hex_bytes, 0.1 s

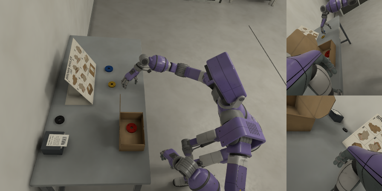R 33 1198 1083, -1 100 1, -84 0 -55, 78, tips 15 0 125, 21 93 125, 4 94 125, -12 93 122. L 258 1090 455, 0 100 0, 42 0 -91, 41, tips 15 -19 124, 21 -75 125, 4 -75 125, -12 -76 121. Base. Camera 2054, 8 77 63, 99 -11 0

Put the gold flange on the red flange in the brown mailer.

8008008008008008002F38008008008008008008008008008008008007FA8017FA80080080092E800800800800800800800800800800800800915781801
